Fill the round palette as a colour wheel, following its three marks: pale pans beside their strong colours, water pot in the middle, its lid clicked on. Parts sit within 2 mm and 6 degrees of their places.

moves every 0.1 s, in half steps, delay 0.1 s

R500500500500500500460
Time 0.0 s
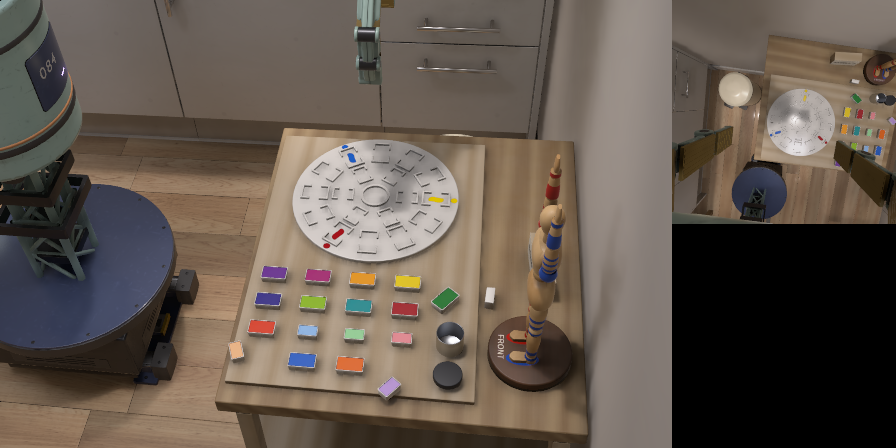C549 R505710526500600500486500401176e428540550

R501506487500500500460
R503514468500500500460
R506526440
R507536415500500500460
R508548398500500500460
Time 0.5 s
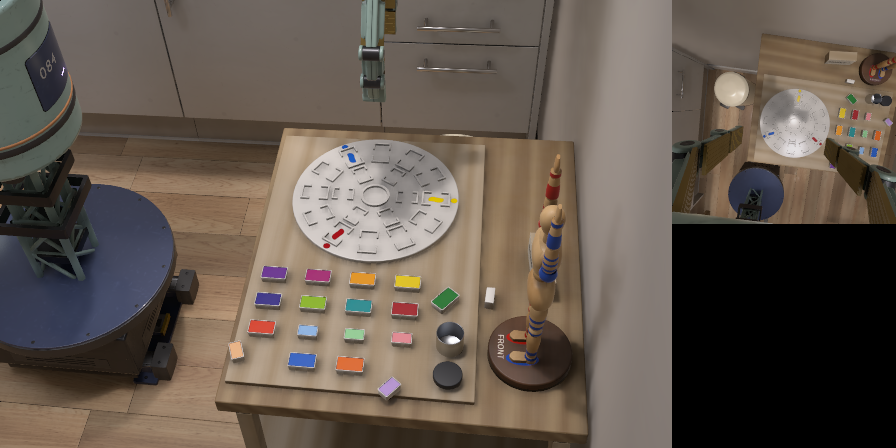C549 R506714517500600500486500401142e430542546

R508554391499500498460
R508560390498500499460
R510564389498500499460
R510570389497500497460
R510570389495500497461
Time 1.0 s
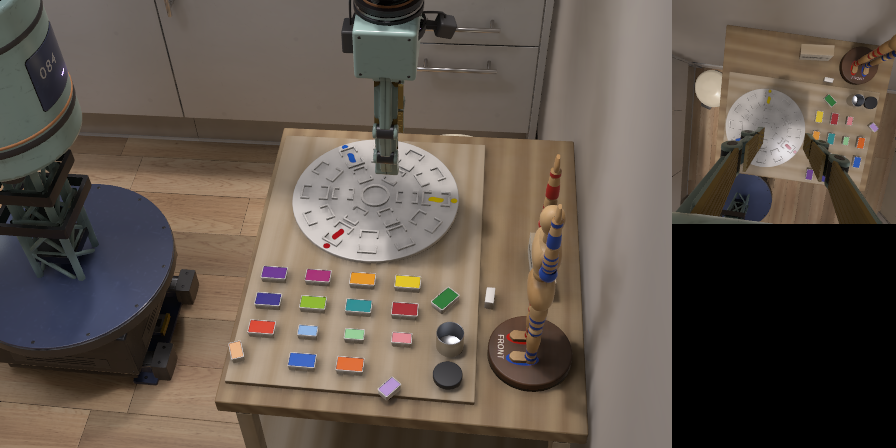C549 R508730489499600502486502401070e437557526

R508570390
R510572389
R509572395
R508570406
R506572426
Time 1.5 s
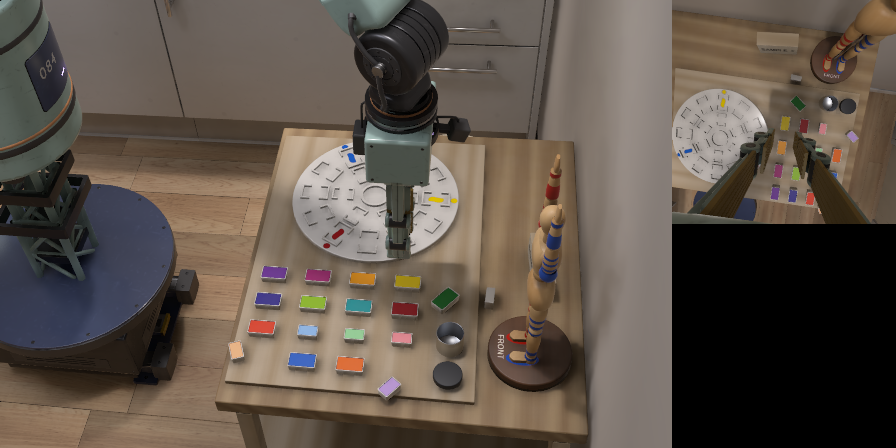C549 R510747463499600502486502401038e443577506

R503572447
R504558472
R503540489
R502520499
hold
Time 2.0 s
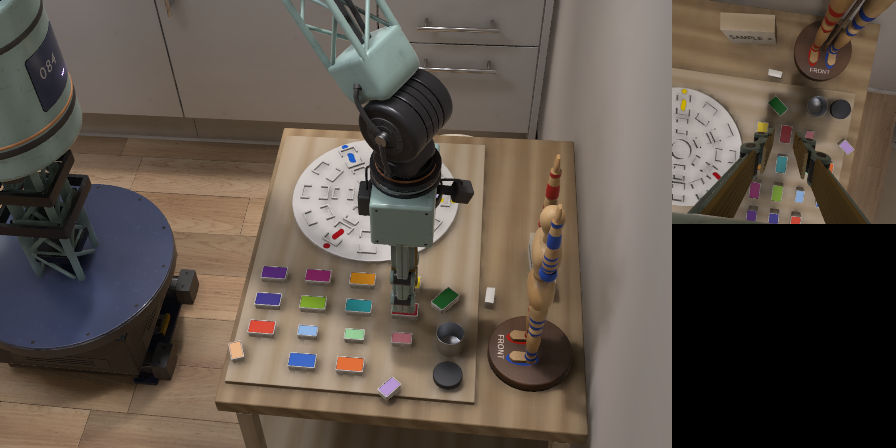C549 R511763450499600501486501401038e447592496

hold
hold
R500502500
R500510500
R500518500
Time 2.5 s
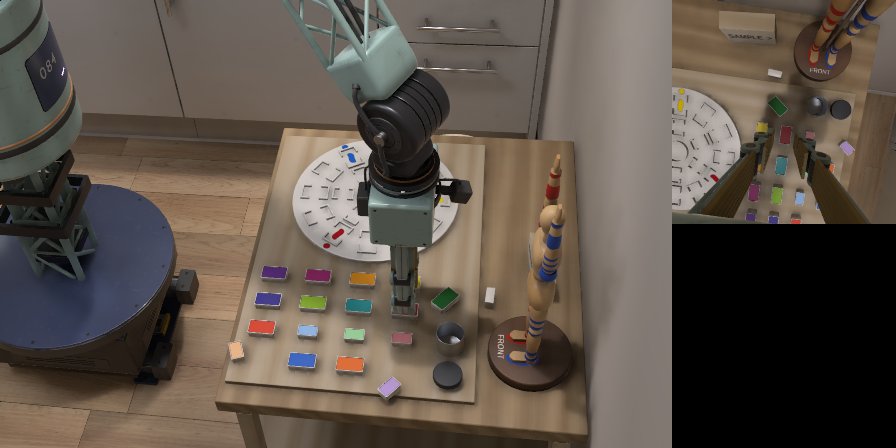C549 R511764450500600500486500401038e447591496

R500520500
R500514500
hold
hold
hold
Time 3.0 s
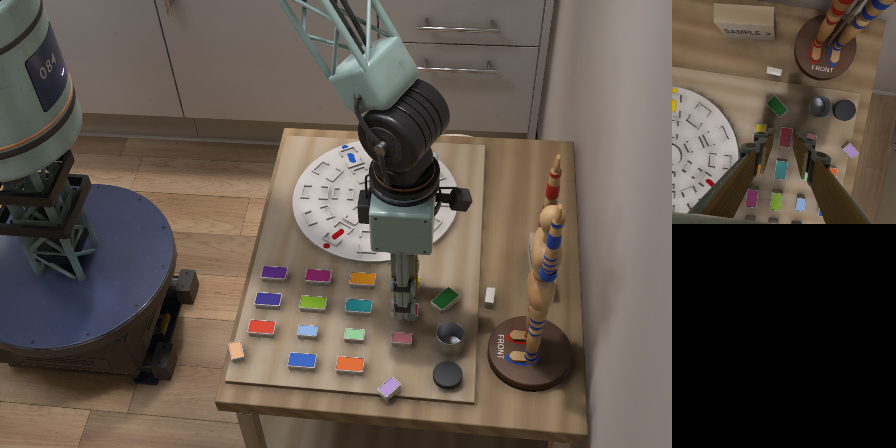C549 R511768450500600500486500401038e448594496

R500500500500500500481
hold
hold
hold
hold
hold
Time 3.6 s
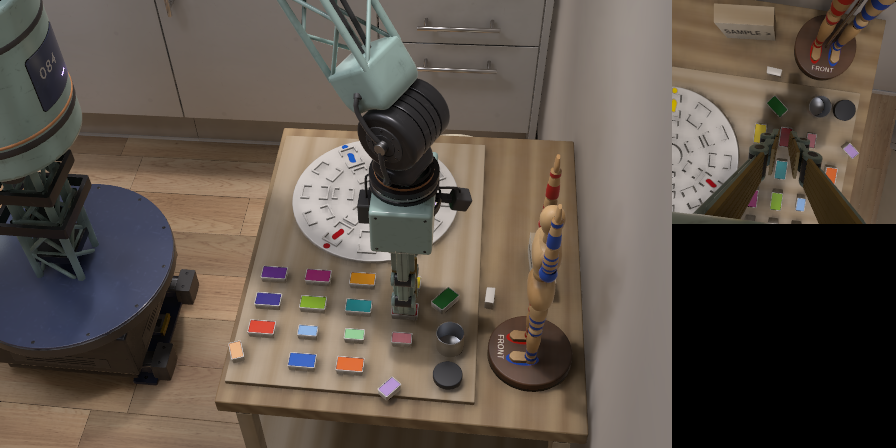C549 R511768450500600500486500401019e448594496

R498498501
R498480501
R499462502500498500500
R492460515500488500500
R480474533500476500500
R466482554500460500500
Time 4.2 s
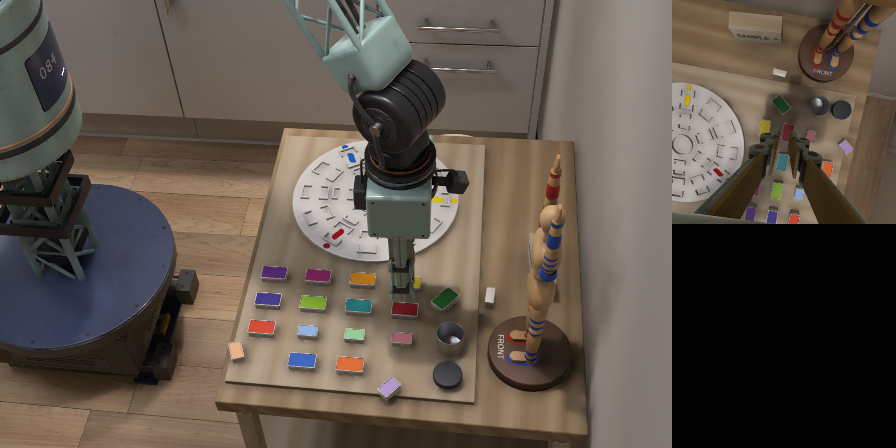C549 R510761453500600500492500400019e446589498

R455482569501448502500
R450484579501440502500
R449490581502438501500
R447494582503438503500
R448500580503438503500
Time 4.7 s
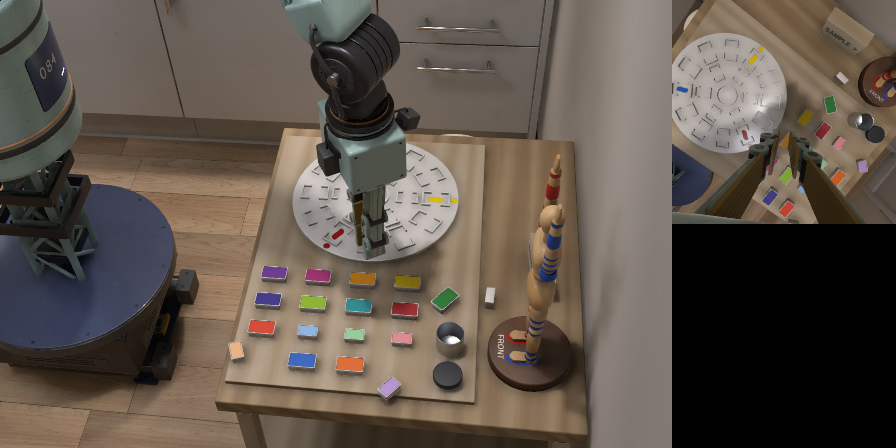C549 R498757472502600499542498409019e443575507

R453504574503444503500
R458508564503452503500
R470512548503464503500
R480514531503476503500
R490518515503488503500
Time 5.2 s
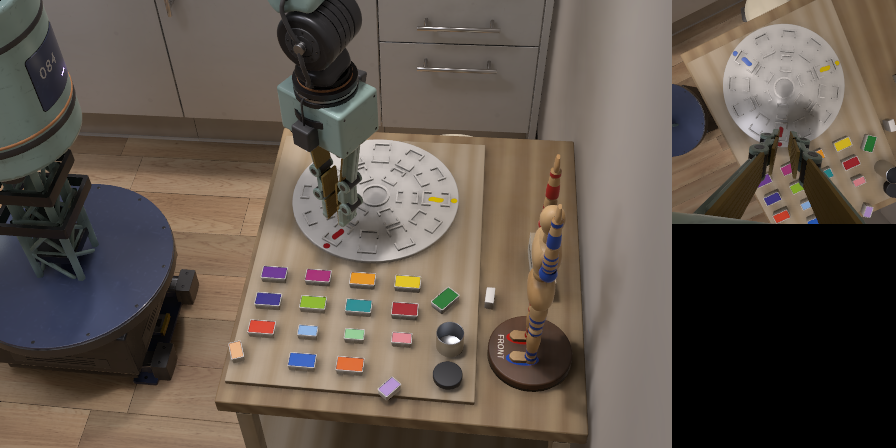C549 R487759488501600499575499434019e442568515

R495522506
R500520500
R501512498500500500500
hold
hold
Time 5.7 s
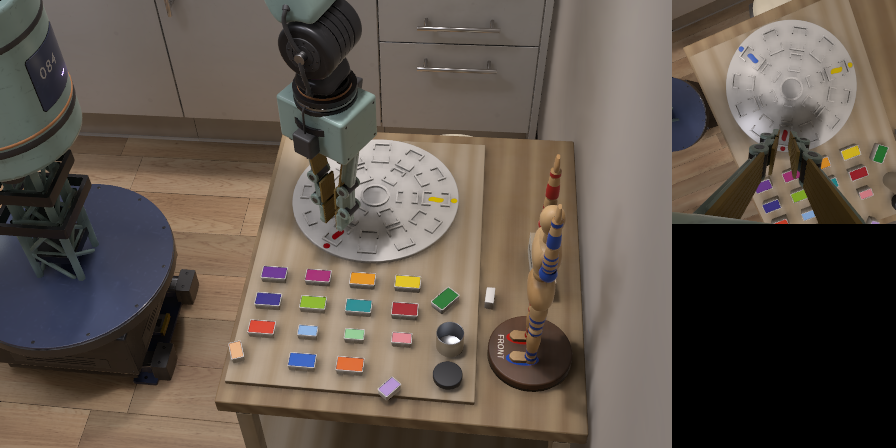C549 R486763490500600500579500438019e444571514

hold
R510492485500512500519
R522484467500526500500
R534480446500540500500
R545482431500552500500
R550488421500560500500
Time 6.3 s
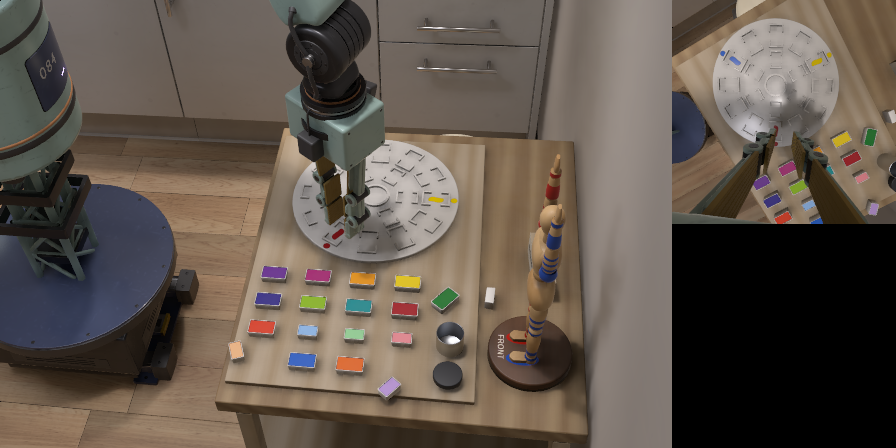C549 R489761485500600500570500429032e443572512

R551494419499562498500
R553498418498562499500
R551500419498562499500
R547506426498556499500
R539510435497548497500
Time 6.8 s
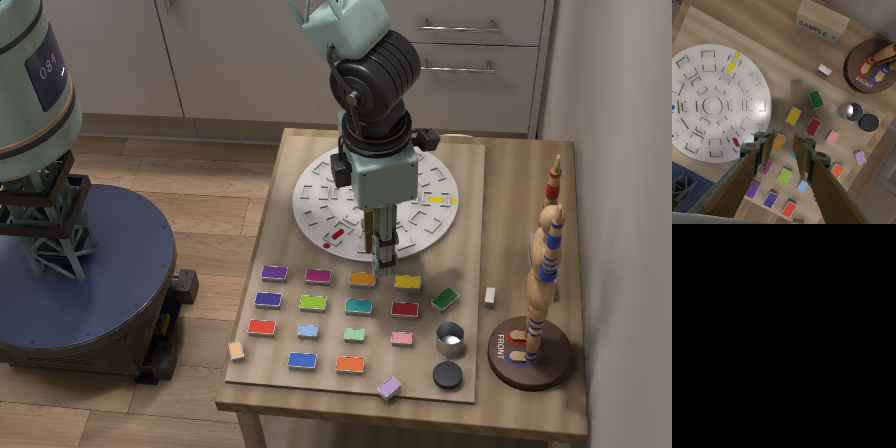C549 R504758462499600501516502401038e444581502

R532514451497536497500
R522516469497524497500
R512518484495512497500
R503522495
R501516502
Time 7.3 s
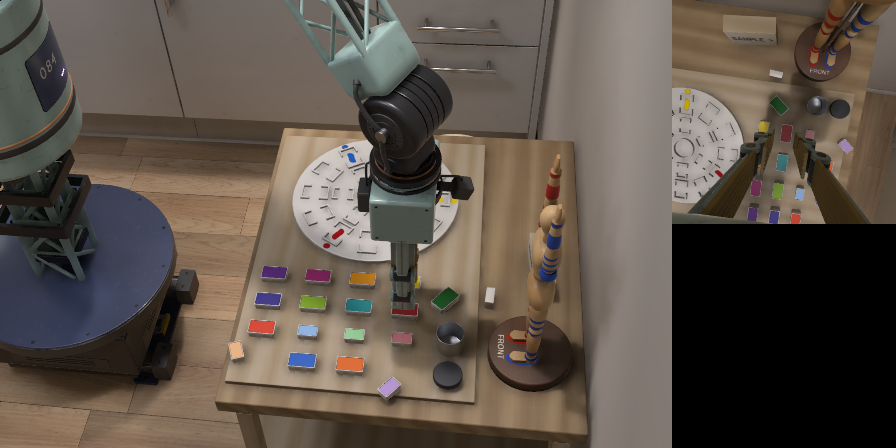C549 R511762450499600501486501401038e447591496

hold
hold
hold
R500510500
R500520500
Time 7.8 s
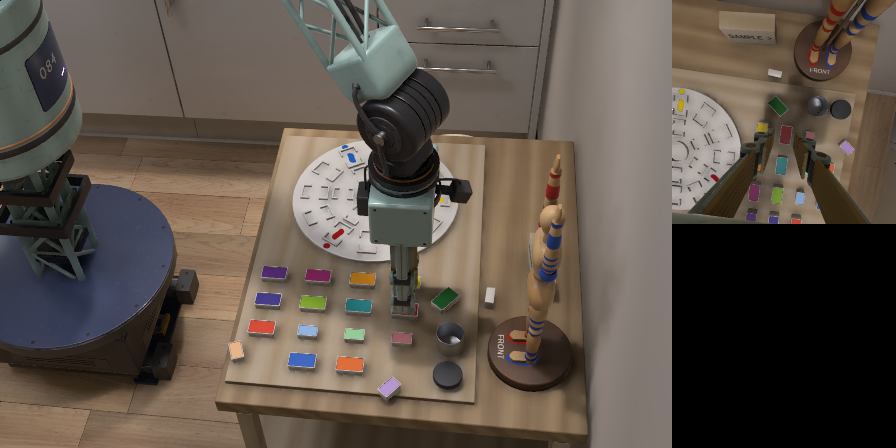C549 R511764451500600500486500401038e447591496

R500522500
R500514500
hold
hold
R498500501
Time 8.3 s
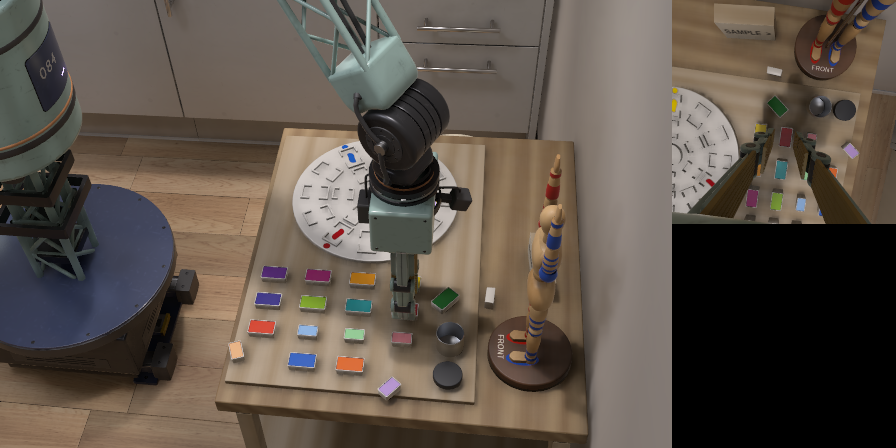C549 R511768450500600500486500401038e448594496

hold
R500500500500500500481
hold
hold
hold
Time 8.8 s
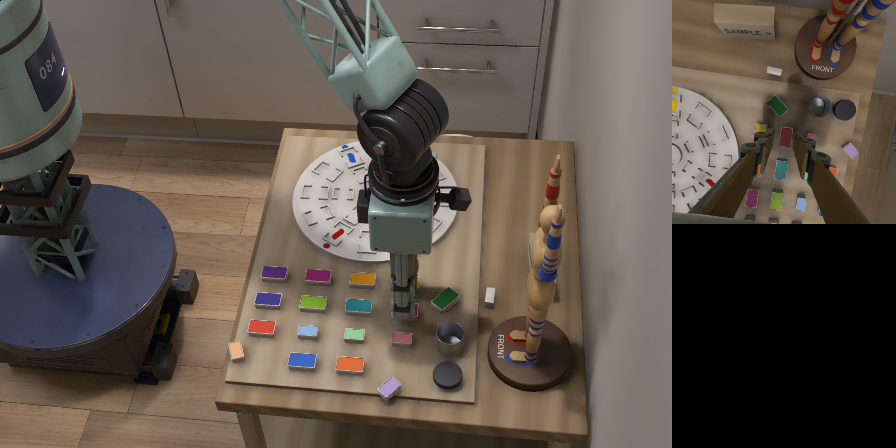C549 R511768450500600500486500401036e448594496

hold
hold
R500498500
R500480500
R499462502500498500500
R490460515500488500500
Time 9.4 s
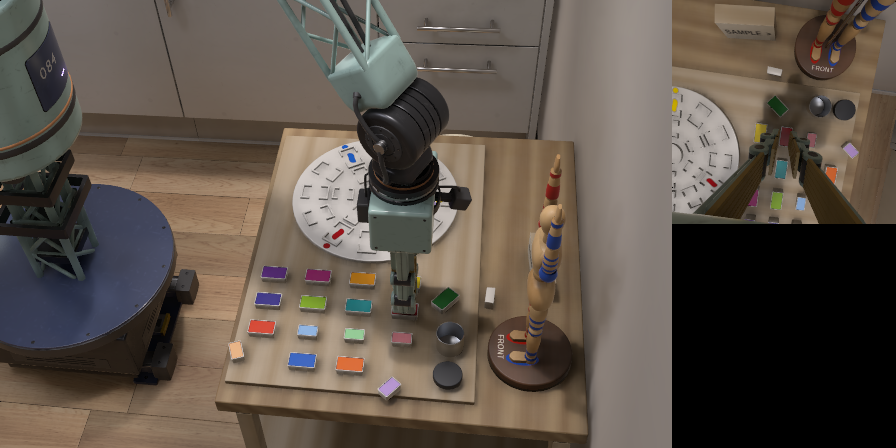C549 R511766450500600500486500401019e448593496

R478472531500476500500
R466482554500460500500
R457482569501448502500
R452486578501440502500
R448490580502438501500
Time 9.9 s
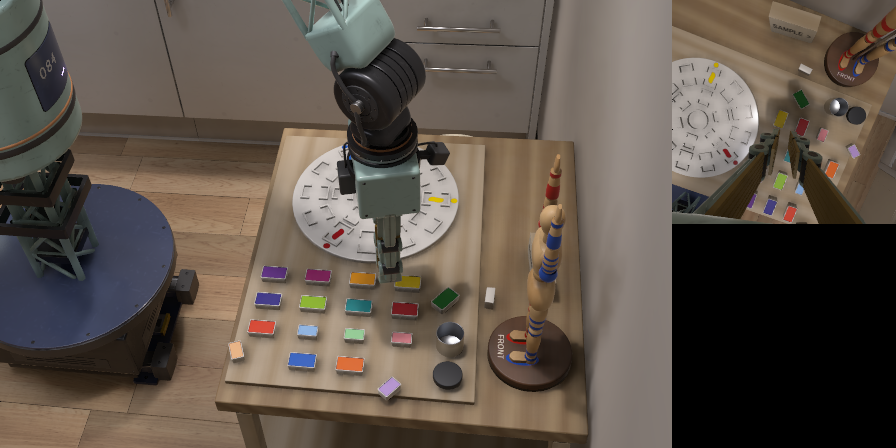C549 R506759459501600499509499400019e444581502

R447494582503438503500
R449500581503438503500
R453504574501444504500
R458506564503452503500
R470510548503462503500
